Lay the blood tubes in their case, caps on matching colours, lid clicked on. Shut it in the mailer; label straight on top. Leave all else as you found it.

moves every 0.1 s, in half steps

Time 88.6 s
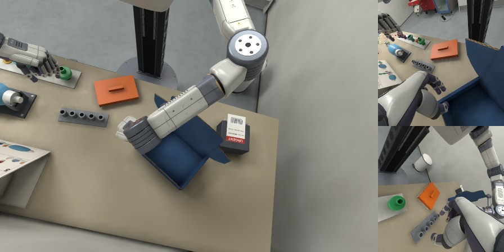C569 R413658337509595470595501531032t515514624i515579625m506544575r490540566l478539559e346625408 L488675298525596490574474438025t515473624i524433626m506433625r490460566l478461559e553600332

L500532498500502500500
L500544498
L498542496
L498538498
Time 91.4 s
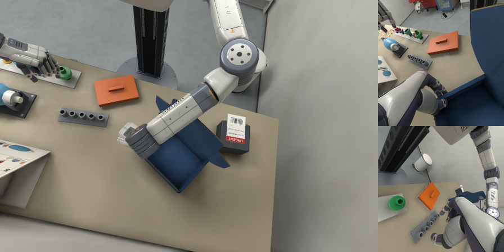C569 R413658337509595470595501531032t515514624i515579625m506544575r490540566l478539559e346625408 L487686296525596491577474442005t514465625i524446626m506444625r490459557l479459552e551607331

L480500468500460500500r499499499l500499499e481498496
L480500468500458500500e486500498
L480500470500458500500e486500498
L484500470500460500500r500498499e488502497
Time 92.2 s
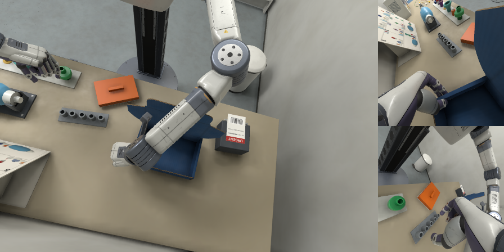C569 R413658336509595470595501531032t515514624i515579625m506544575r490540566l478539559e346625408 L481686284526596507596475492005t514465625i524447626m506444625r490457556l478458551e545607330

L494498464500460500500
L496500466498460500500
L498500464498460500500
L500500464500460498500t506472488
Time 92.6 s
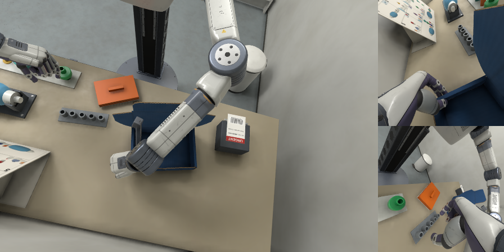C569 R413658336509595470595501531032t515514624i515579625m506544575r490540566l478539559e346625408 L481686277523596513595475518005t514465625i524447626m506444625r490457556l478458551e544607330

L502500464500460498500
L504500463500458500500
L508500465500458500500e494490501
L512500464500458500500
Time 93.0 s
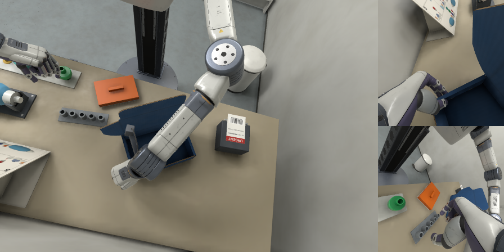C569 R413658336509595470595501531032t515514624i515579625m506544575r490540566l478539559e346625408 L482686270518596520586474544005t515465625i524446626m506444625r490457556l478458551e542607330

L514498466500460498500
L515500470500460498500
L517500472498460500500
L519500474500458500500
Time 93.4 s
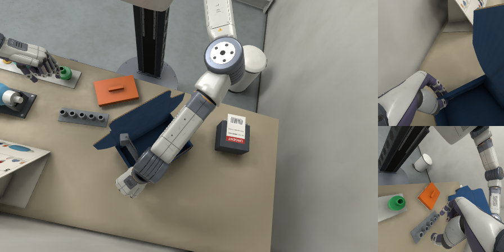C569 R413658336509595470595501531032t515514624i515579625m506544575r490540566l478539559e346625408 L484686264512596524571475566005t515465625i524447626m506444625r490457556l478458551e541606330

L524500477500458500500
L524500479500458498500
L524500483500460498500
L526500485500460500500
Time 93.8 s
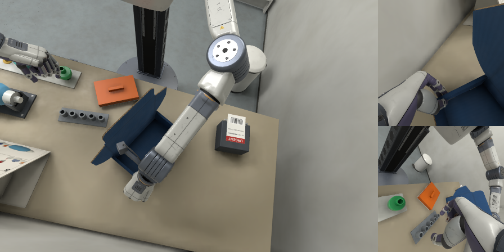C569 R413658337509595470595501531032t515514624i515579625m506544575r490540566l478539559e346625408 L489686261505596527550474583005t515465625i524446626m506444625r490457556l478458551e543603330

L527500489500460500500e518492502
L525500491500464500500e516498500
L515500494500476500500e512502501
Lt504478492i497510496m500508496e504502500
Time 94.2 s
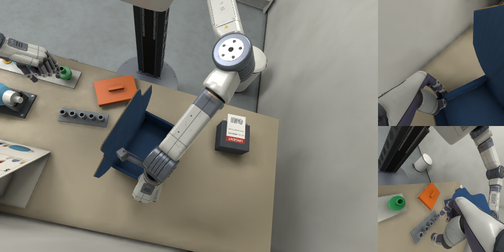C569 R413657336509595470595501531032t515514624i515579625m506544575r490540566l478539559e346625408 L493686259499596527532475591005t515465625i524446626m506444625r490457556l478458551e546602330

Lt501493498i499503499m500503499
Lt500501500i500499500m500499500
Lt500503500i500497500m499497500
Lt500504500i500494500m500495500
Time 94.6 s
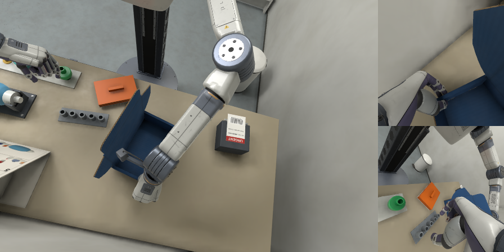C569 R413658337509595470595501531032t515514624i515579625m506544575r490540566l478539559e346625408 L493686259500596527532475591010t514468625i524444626m506442625r490457556l478458551e546602330

Lt501511499i501485499m500486500r500502504l501502502
Lt501508499i500488499m500490500l501503503
Lt501504500m500494500r500502507l500501504
Lr500500504l500501503
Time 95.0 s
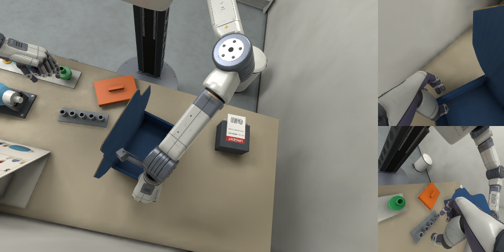C569 R413658336509595470595501531032t515514624i515579625m506544575r490540566l478539559e346625408 L493686259500596527532475591030t515476624i524431625m506431625r490459562l478460555e546602330

Lt500499500r500500502
Lt500499500i500501500r500500502l500500502
Ll500500502
Lr500500502
Lr500500502l501500502
hold
Ll501500502
L500490500l500500501
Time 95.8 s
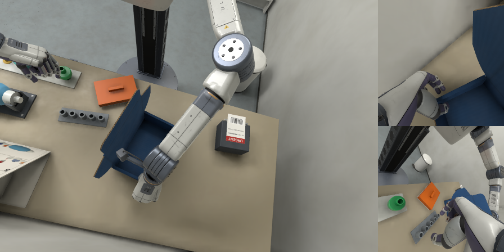C569 R413658336509595470595501531032t515514624i515579625m506544575r490540566l478539559e346625408 L493686259500596527532475591028t515475625i524432625m506431625r490459566l479461559e546602330

L500474502
L500462502
L500464502
L502456502t500501500i500499500m500499500
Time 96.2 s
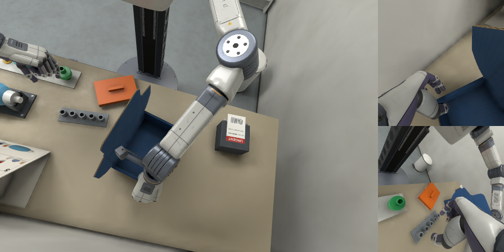C569 R413658337509595470595501531032t515514624i515579625m506544575r490540566l478539559e346625408 L493680259500596527532475591028t515475625i524432625m506431625r490459566l479461560e548599331

L503436506500504500500e515460504
L508412517500510504500e536446512
L514400539499520508500e563440523
L522396556499526512500
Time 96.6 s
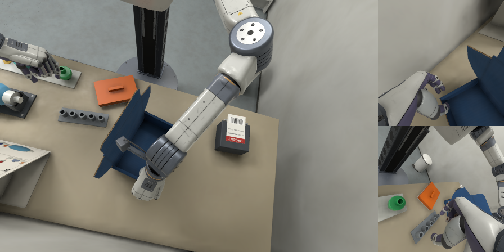C569 R413658336509595470595501531032t515514624i515579625m506544575r490540566l478539559e346625408 L494665263499596527538476589030t515476625i524431625m506430625r490459566l479461560e554590333

L525392562498530514500
L525394562498532514500
L523396562498532514500e575470542
L523394564498532514500
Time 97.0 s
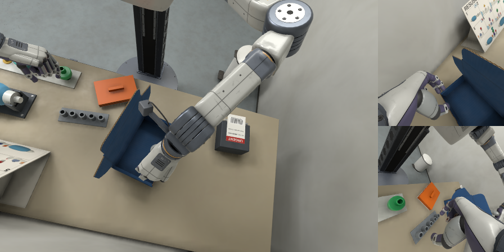C569 R413658336509595470595501531032t515514624i515579625m506544575r490540566l478539559e346625408 L499645275496597524558483580030t515476625i524431625m506430625r490459566l479461560e571582341

L523394564500532514500
L523396564500530514500
L522400566499526512500e549482541
L515410577
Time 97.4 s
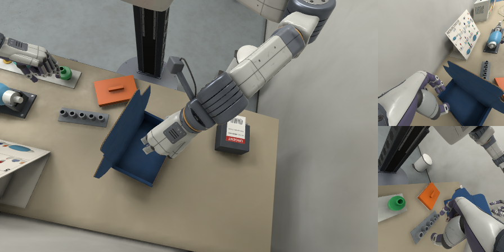C569 R413658336509595470595501531032t515514624i515579625m506544575r490540566l478539559e346625408 L503624288491597524574490567030t515476625i524431625m506430625r490459566l479461560e583579350

L504424590502496500500
L495448595503478494500
L488474586505466487500
L484494574504462485500e505458528
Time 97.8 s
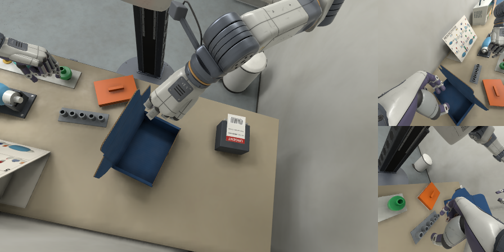C569 R413657337509595470595501531032t515514624i515579625m506544575r490540566l478539559e346625408 L502613305492597524566487574030t515476625i524431625m506430625r490459566l479461560e590573358

L481504565506460483500e492454519
L480508559504460485500e483454514
L478514559504458485500
L475520559504458485500
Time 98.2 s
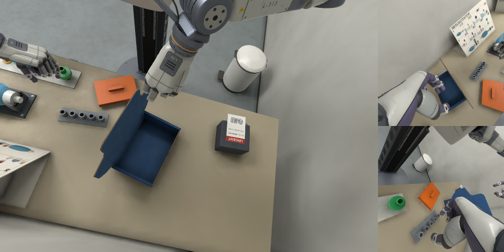C569 R413658336509595470595501531032t515514624i515579625m506544575r490540566l478539559e346625408 L499615317495597525542479588030t515476625i524431625m506430625r490459566l479461560e587564362

L471528560504460485500
L463540561502460486500
L452554560501460488500
L444570557499462490500e407452474
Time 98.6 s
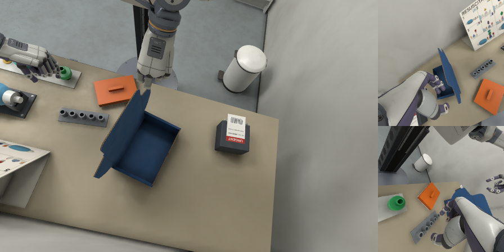C569 R413658336509595470595501531032t515514624i515579625m506544575r490540566l478539559e346625408 L491622329497597526514475596030t515476625i524431625m506430625r490459566l479461560e577555359

L437586551499468492500e391462464
L435594546498472496500e379476459
L434596542496474498500
L434598542494476499500
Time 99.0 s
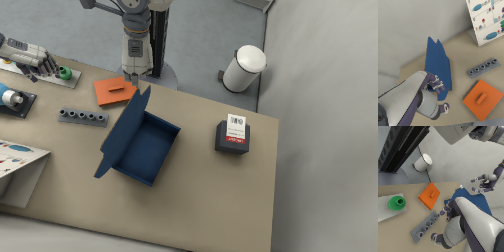C569 R413658336509595470595501531032t515514624i515579625m506544575r490540566l478539559e346625408 L479640338496597523493477597030t515476625i524431625m506430625r490459566l479461560e554550352

L434598542496476496500
L434596540496476496500e367558449
L434596540496476496500e382598439
L442600537496478498500e404632436
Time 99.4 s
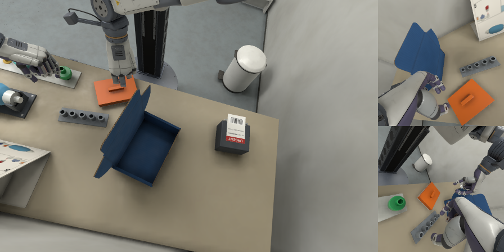C569 R413658337509595470595501531032t515514624i515579625m506544575r490540566l478539559e346625408 L466659346496598519478480595030t515476625i524431625m506430625r490459566l479461560e528560341

L455606527496482500500e427648446
L472596517496488500500e459640458
L487576510e487614471
L496548502e500574484
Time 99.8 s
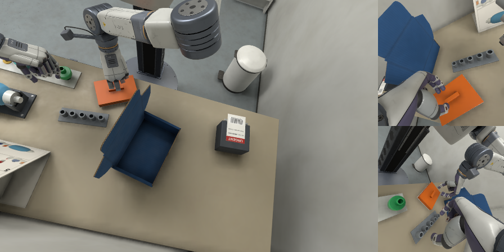C569 R413658336509595470595501531032t515514624i515579625m506544575r490540566l478539559e346625408 L459677350495598517469482593030t515476625i524431625m506430625r490459566l479461560e518587332

L500524500
L500506500
hold
hold
hold
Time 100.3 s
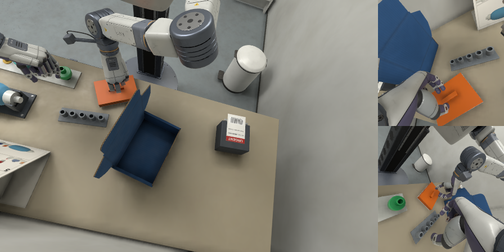C569 R413658337509595470595501531032t515514624i515579625m506544575r490540566l478539559e346625408 L459680350495598517469483594030t515476625i524431625m506430625r490459566l479461560e518591332

L500516500e506528495
L500532500e507554493
L500544500e515572490
Re500498500 L500542500e513568494
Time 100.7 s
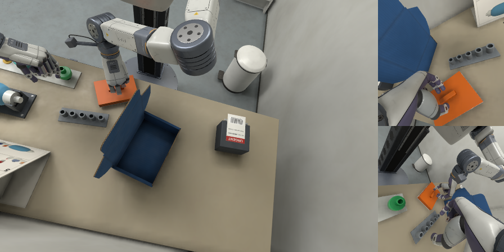C569 R413657336509595470595501531032t515514624i515579625m506544575r490540566l478539559e346625408 L459685350495598517469482593030t515476625i524431625m506430625r490459566l479461560e520599330

L502538502e514560496
L500532502e510548499
L500520500e506524499
Le502508500
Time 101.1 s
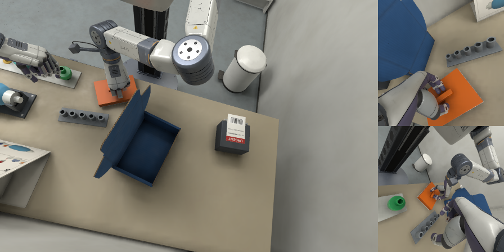C569 R413657336509595470595501531032t515514624i515579625m506544575r490540566l478539559e346625408 L459691350495598517469483593030t515476625i524432625m506431625r490459566l479461560e521609330

Li500499501
hold
Li500498501
Lt500494500i500503501m500504500
Li500504500
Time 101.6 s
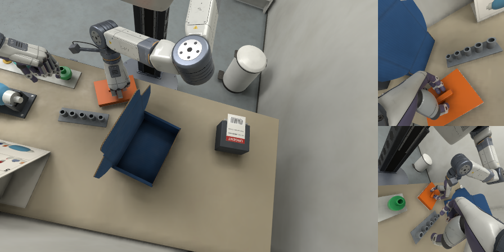C569 R413658337509595470595501531032t515514624i515579625m506544575r490540566l478539559e346625408 L459691350495599516469483594028t515475625i523433625m506431625r490459566l479461560e521609330

Lt500494500i500505500m500505500
Lt500495500i500506500m500505500
Lt500496500i500505500m500505500
Lt500495500i500506500m500505500
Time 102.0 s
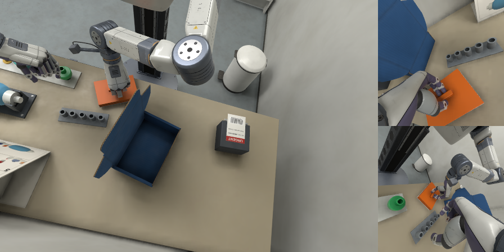C569 R413658336509595470595501531032t515514624i515579625m506544575r490540566l478539559e346625408 L459691350495599516469483594014t515468625i524438626m506438625r490459566l479461560e521609330

Lt500495500i500506500m500505500
Lt500499500i500501500m501500500
Lt501490496i499505498m500504498r500500499l500500499
Lt502480492i498509496m500508496r500500497l501500497
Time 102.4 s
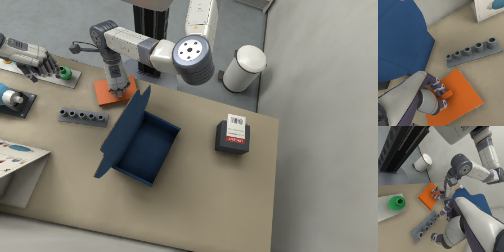C569 R413658336509595470595501531032t515514624i515579625m506544575r490540566l478539559e346625408 L459691350495599516469483594010t515466624i524440626m506440625r490459565l478461559e521609330

Lt502474489i498513495m499511494
Lt502476490r500500497l501499497
Lt503476490i498513495m499511495r500500497l501500497
Ll500500498
Lr500500497l500500498
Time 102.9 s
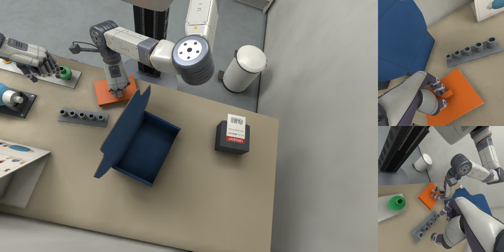C569 R413658336509595470595501531032t515514624i515579625m506544575r490540566l478539559e346625408 L459691350495599516469483594009t515465624i524441625m506441625r490459561l479461555e521609330

hold
L498490502r500499497l500499498
L498468502
L498448500
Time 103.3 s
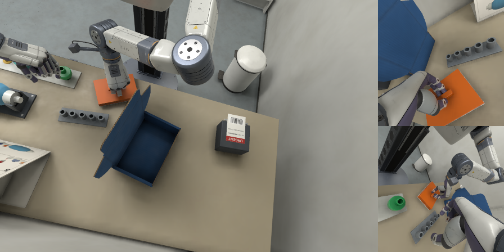C569 R413658336509595470595501531032t515514624i515579625m506544575r490540566l478539559e346625408 L459689350495598517469483594009t515464624i524441625m506441625r490459558l479460553e521608330

L500438500r499499498l500499499
L502442500
L502450500e508464499
L500468500
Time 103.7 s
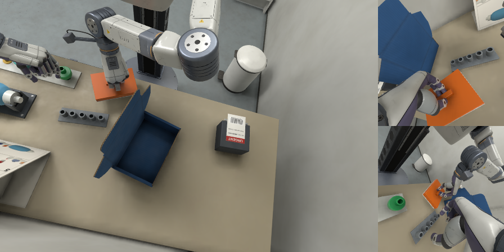C569 R413658336509595470595501531032t515514624i515579625m506544575r490540566l478539559e346625408 L459678350495598517469483594009t515464624i524441625m506441625r490458556l478459551e524601330

L498484500
hold
hold
hold
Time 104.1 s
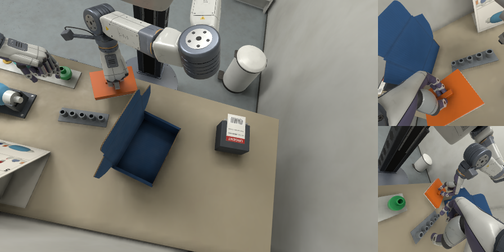C569 R413658336509595470595501531032t515514624i515579625m506544575r490540566l478539559e346625408 L459676350495598517469483594009t515464624i524441625m506441625r490458556l478459551e523600330

hold
L501468490504512502500
L504436481508526501500
L505410471508536501500
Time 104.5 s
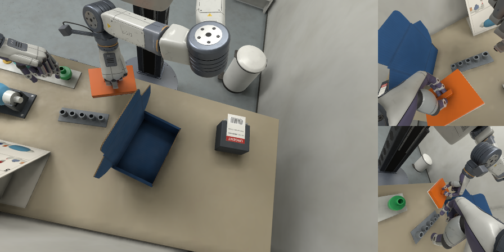C569 R413658336509595470595501531032t515514624i515579625m506544575r490540566l478539559e346625408 L460669348496598520479479596009t515464624i524441625m506440625r490458556l478459551e528596330

L505404471510540501500
L503402472510542503500e562444511
L503400472512542503500
L503400472510542501500
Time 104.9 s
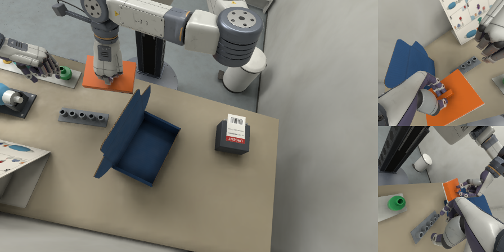C569 R413658336509595470595501531032t515514624i515579625m506544575r490540566l478539559e346625408 L460649343502596528507472596009t515464624i524441625m506440625r490458556l478459551e540585332

L503402472510542501500
L503402470510542501500
L503400470512542501500
L505402471510542501500e523474511
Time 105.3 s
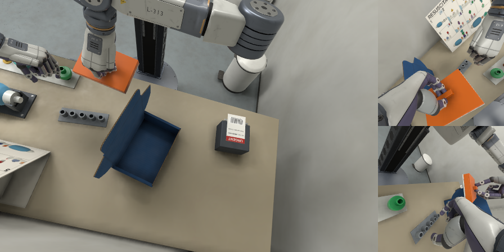C569 R413658336509595470595501531032t515514624i515579625m506544575r490540566l478539559e346625408 L461630337510594533533466588009t515464624i524441625m506440625r490458556l478459551e548580334

L507408473510542501500e517478510
L513418476508542501500e517484508
L520432482506542501500
L531450486504542502500
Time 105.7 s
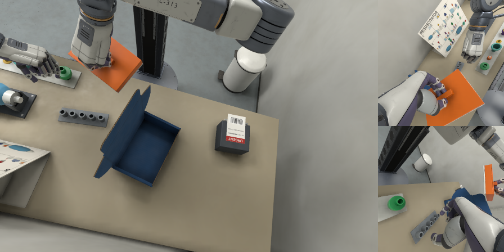C569 R413658336509595470595501531032t515514624i515579625m506544575r490540566l478539559e346625408 L465615333518592534557462573008t515464624i524441625m506440625r490458556l478459551e551577336

R506500499498498498500t500504500i500496500 L539464490502542500500
R529502491490490499500t500506500i500495500m500500499 L548478495500544500500
R556504480478482499500t500503500i500497500m499500500 L554488498496544500500
R577506471470476499500t500508499i500493499m500500499l501500499 L561500501496542500500
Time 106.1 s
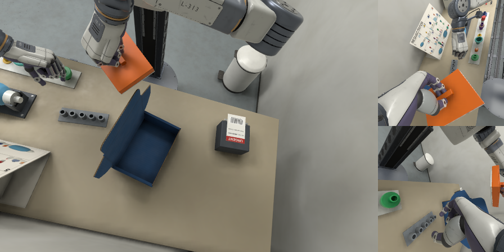C569 R420658334513591462592503539025t515519625i515575625m506544574r490540566l478539559e347627406 L474611332527593526576463554008t515464624i524441625m506440625r490458556l478459551e559579337

R585508468468474500500t499500500i500501500m500500501l501500500 L565506503496542500500
R587508468466472500500t500499500i500501500 L565508505496542500500
R585508468466472498500 L565510505494542501500e557520520
R585508468466472498500i500501500 L563510501494542501500e557520522
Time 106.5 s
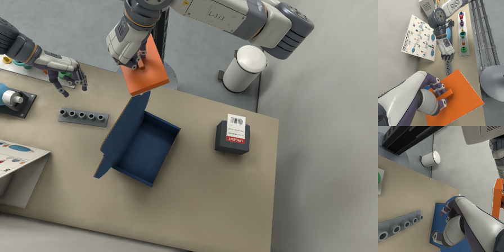C569 R437659327522581445583513554025t515519624i515575625m506544575r490540566l479539559e354632397 L488613332532594514588465532008t515464624i524441625m506440625r490458556l478459551e570584340

R583508468468472498500t500499500m500500499 L562514497494542501500e553524522
R583508468468474498500 L557522489496542500500e549530521
R585510466466472498500 L554532478496542502500
R583510466466472498500 L542546459498542504500t503477491i497514495m499512494r500499499l500499499
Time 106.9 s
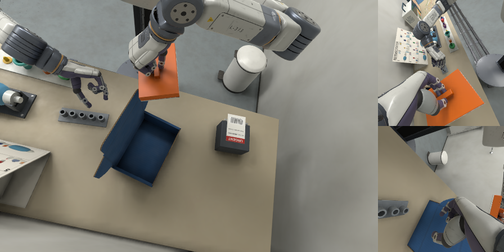C569 R455660320535567434573525564026t515518624i515575625m506544574r490540566l479539559e362637388 L499618329533594502594467507008t515464624i524441625m506440625r490458556l478459551e579590344

R583510468466476498500 L530562442499540506500
R581514485473490491500e536528480 L516574426501534508500
R575518506480506484500 L503580417503528510500
R555518526489522477500 L496582412503526510500
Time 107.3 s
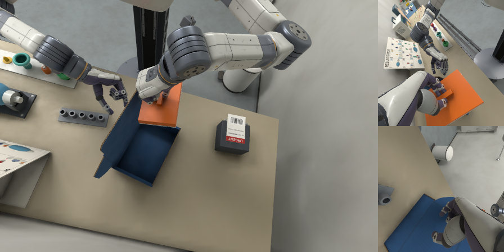C569 R470663318542552425572531562026t515518624i515575625m506544574r490540566l479539559e370643384 L502633314527596496595473485009t515464624i523441626m505441625r490457555l478458551e581600344

R539514540497530474500 L494582412503526510500
R525512543503534473500 L494580414503526510500e465536480
R523514544507534475500 L494582414503526510500
R523514542507534475500 L496582416501526508500
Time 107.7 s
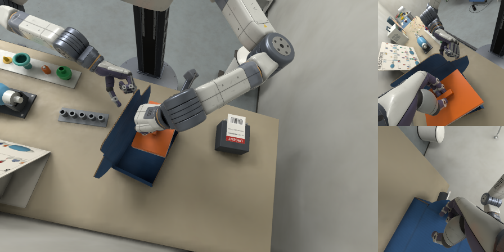C569 R475665326532548418588516544026t515518624i515575625m506544574r490540566l479539559e371653392 L500649297520598495593480468009t515464624i523441626m505441625r490457555l478458551e575608340

R523514544507536475500 L497584422501524508500
R521512540505534477500 L496572450
R516510536504530479500 L498558478498506504500
R511506523503518488500 L500532498498502500500
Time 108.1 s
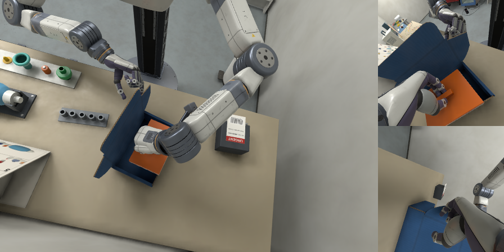C569 R479668333522547414597500525026t515518624i515575625m506544574r490540566l479539559e377667404 L500663288516599494590483460009t515464624i523441626m505441625r490457555l478458551e567615337

hold
R500500500500502500500
hold
R500500500
